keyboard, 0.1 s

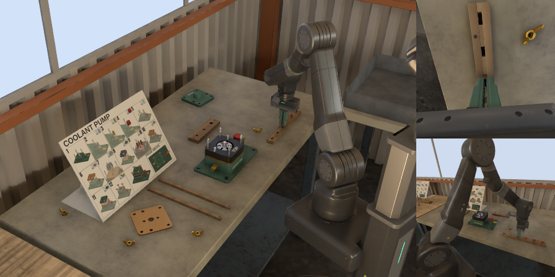R 331 1128 1835, 0 100 0, -86 0 51, 4. Base. Camera 1169, 1 55 83, 100 -1 0

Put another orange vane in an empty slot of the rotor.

> r5 x4
